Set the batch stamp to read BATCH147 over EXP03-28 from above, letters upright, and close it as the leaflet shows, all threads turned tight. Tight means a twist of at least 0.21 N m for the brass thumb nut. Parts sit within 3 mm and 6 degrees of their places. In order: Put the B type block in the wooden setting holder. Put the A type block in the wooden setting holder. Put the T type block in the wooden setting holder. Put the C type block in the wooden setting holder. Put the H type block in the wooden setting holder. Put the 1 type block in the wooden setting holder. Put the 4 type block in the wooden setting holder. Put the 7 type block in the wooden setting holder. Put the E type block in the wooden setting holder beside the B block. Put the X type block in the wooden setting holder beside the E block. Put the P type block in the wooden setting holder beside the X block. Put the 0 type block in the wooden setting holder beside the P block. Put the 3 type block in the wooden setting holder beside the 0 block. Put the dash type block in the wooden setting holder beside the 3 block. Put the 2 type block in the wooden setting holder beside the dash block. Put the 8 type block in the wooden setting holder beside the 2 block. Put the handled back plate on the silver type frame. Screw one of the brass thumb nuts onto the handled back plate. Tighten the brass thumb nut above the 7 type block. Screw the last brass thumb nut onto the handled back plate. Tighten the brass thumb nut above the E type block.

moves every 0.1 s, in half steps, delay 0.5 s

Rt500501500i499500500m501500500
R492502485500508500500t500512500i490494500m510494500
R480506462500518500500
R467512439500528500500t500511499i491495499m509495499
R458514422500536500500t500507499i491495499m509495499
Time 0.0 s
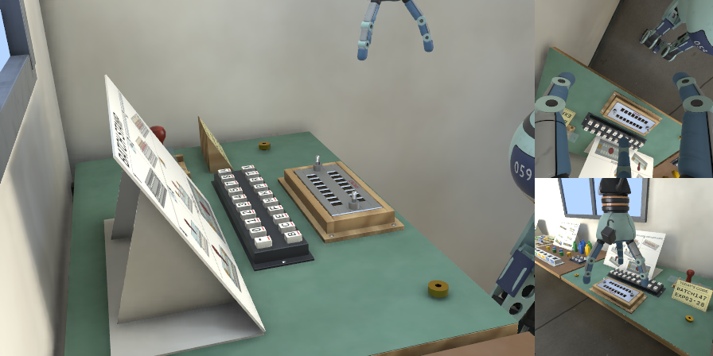C522 R555562562500600500532500405142t500418647i571541647m429541647e624454535

R453514414499542501500t500506500i490495500m510495500
R450516408499544501500t500505500i490494500m510494500
R449516406499544501500t500506500i489494500m511494500
R447518405497544500500t500507500i490494500m510494500
R447518408497544500500t500508500i490494500m510494500
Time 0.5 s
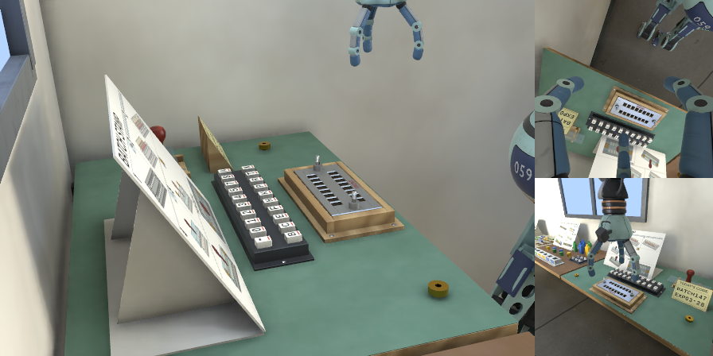C522 R550564552501600501516501401122t500431647i560534647m440534647e622454535

R447516408499546501500t500508500i490494500m510494500
R450516408497544503500t500509500i490494500m510494500
R450516408497544503500t500509500i496497500m504497500
R450516408499544501500t500510500i496497500m504497500
R449516409499544501500t500512500
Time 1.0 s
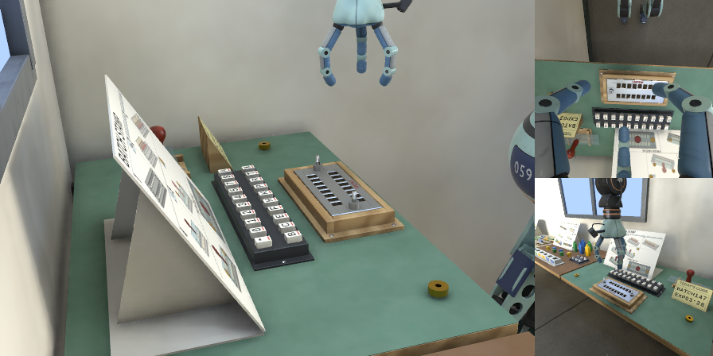C522 R536569527501600501475501403092t500441646i544526647m456526647e610458532

R449516409499544501500t500503500i493496499m507496499
R447516405499546501500t500512497i480489494m520489494
R449518406499546501500t500505499i494497499m506497499
R449518409499544501500t500502500i505503501m495503501
R452514417499540501500t500497502
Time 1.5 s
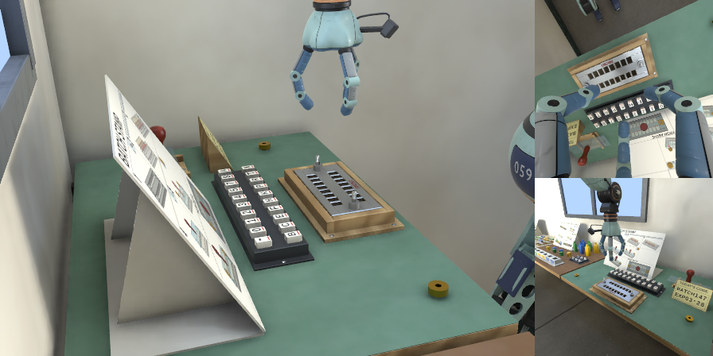C522 R522573501501600501437501422068t500455647i535520647m465520647e595466523

R458514422499536501500
R468510443499528501500
R477508462499520501500
R487504477497512503500
hold
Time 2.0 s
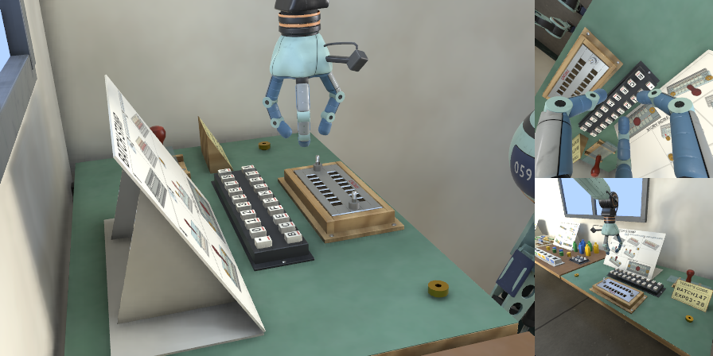C522 R508578476501600501411501455051t500464646i528516646m472516646e582479510

R499500499
hold
hold
hold
R497524505t500506500i494497500m506497500
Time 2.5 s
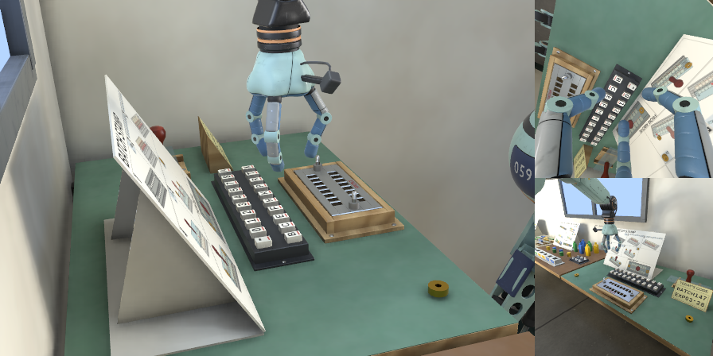C522 R501580464500600500403500474060t500462647i533519646m467519646e575490502

R495550510i491495500m509495500
R492572509t500506500i496498500m504498500
R492582509t500506500i496498500m504498500
R495584507500498500500t500505499i496498499m504498499
R497572505t500513496i484491494m516491494
R498556504t500505498i495497498m505497498
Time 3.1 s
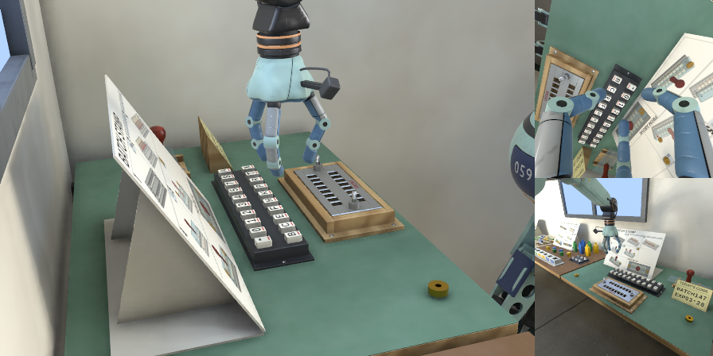C522 R501585465500600500403500474051t500466647i529517646m471517646e573492502

R499536501t500498501i502501501m498501501
R500520500
hold
hold
hold
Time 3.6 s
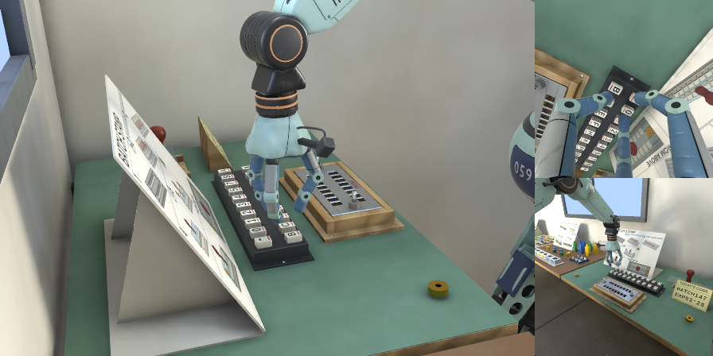C522 R500604467500600500404500473028t500477645i518511644m482511644e569500501

Rt500488500i493496501m507496501
hold
Ri492495501m508495501
Ri492495500m508495500
hold
Ri496498499m504498499
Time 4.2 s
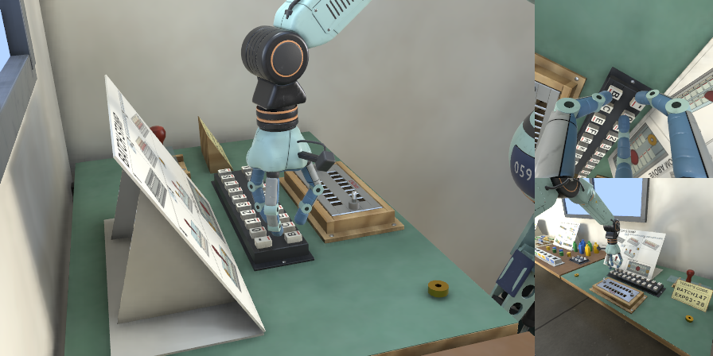C522 R500608467500600500404500473039t500472647i523514646m477514646e568502500

hold
hold
hold
R503508503
R507518505
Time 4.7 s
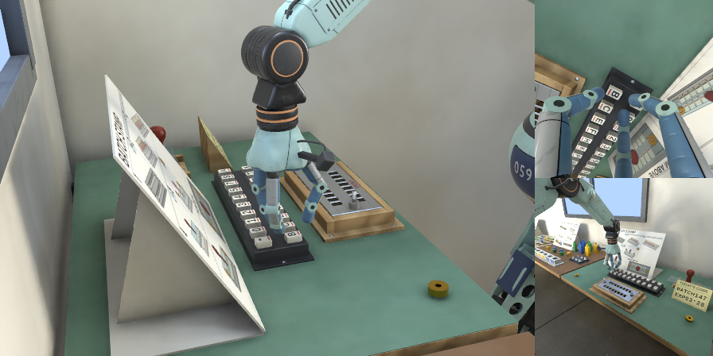C522 R500608467500600500404500473031t500460647i513508647m487508647e568502500

R505524503
R501526501
R500520500
R500510500
hold
hold
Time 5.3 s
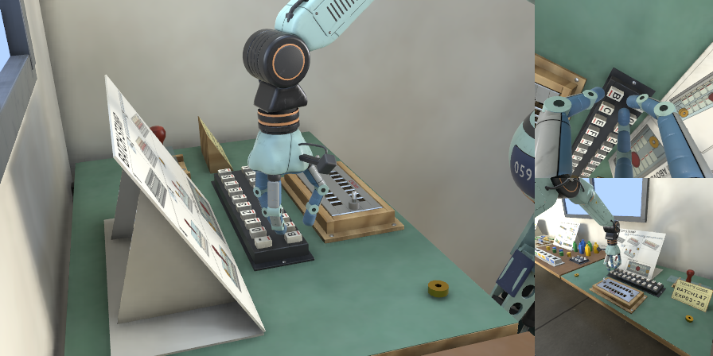C522 R500610467500600500404500473028t500460647i512507646m488507646e567502500

Rt500502500i499499500m501499500
Rt500501501
Rt500501501
Rt500501501i499499500m501499500
Rt500503500i499499500m501499500
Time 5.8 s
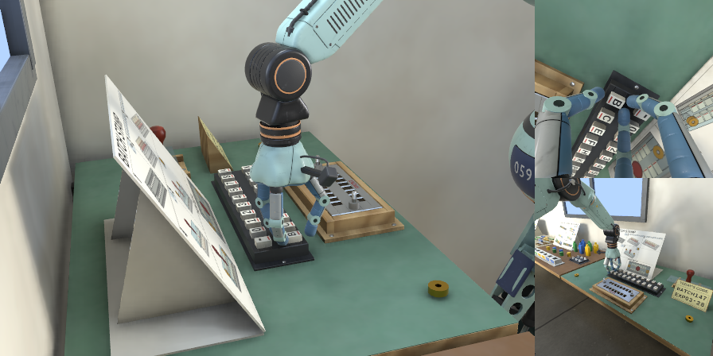C522 R501614467500600500404500473027t500461647i511507646m489507646e566504500

Rt500503500i499499500m501499500
Rt500503500i499499500m501499500
Rt500503500i498499500m501499500
Rt500503500
Rt500503500i499500500
Rt500503500i499500500m501500500
Rt500504500m502500500
Rt500504499i498499499
R500494500t500505499i498498499
R500484500m502498499
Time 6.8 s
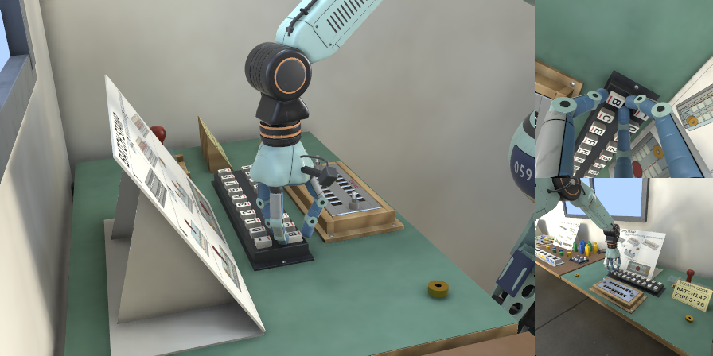C522 R501614467500600500404500473021t500466647i509505647m490505647e566504500

R500474500t500505499i499497499m501497499
R503468503i499496499m501496499
R512460516
R523456535
R540470560
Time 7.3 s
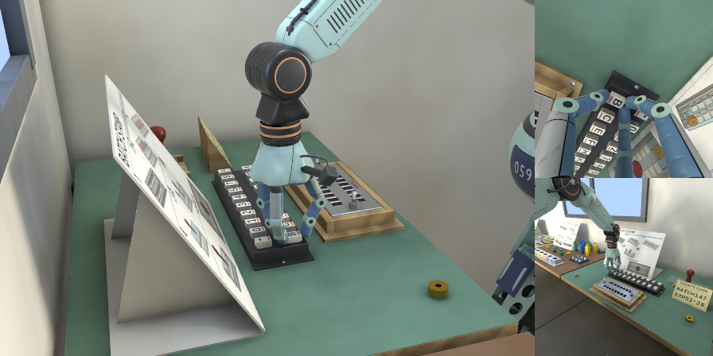C522 R501613467500600500404500473019t500469648i509506647m491506647e567504500

R555486580
R559496584
R555502580
R546508566
R534510547
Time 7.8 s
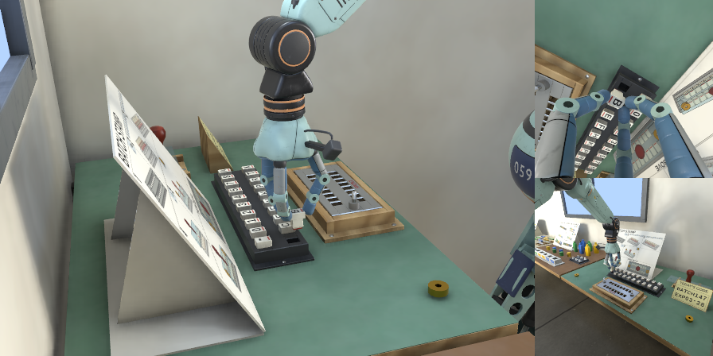C522 R503604471499600500404499473019t500469648i509505647m491506647e570495503

R518510524
hold
R500502500501500499500
hold
hold
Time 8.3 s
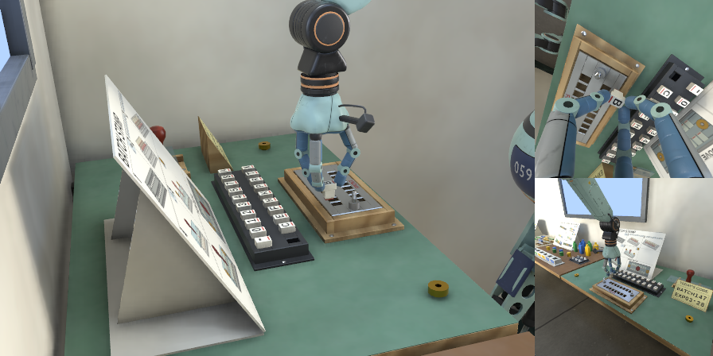C522 R518603492499600499404499473018t500469648i509505647m491505647e578481514

hold
hold
R500510500
R501520499
R501522499499498501500
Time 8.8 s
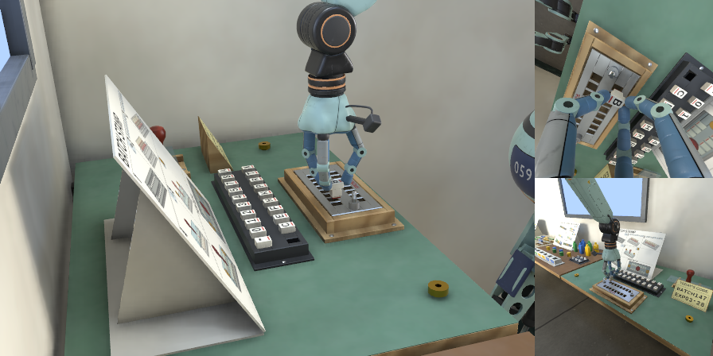C522 R520604495500600500404500473018t500469648i509505647m491505647e579480515

R500520500
R501518501
R500518500
R500514500
R500508500
R500504500
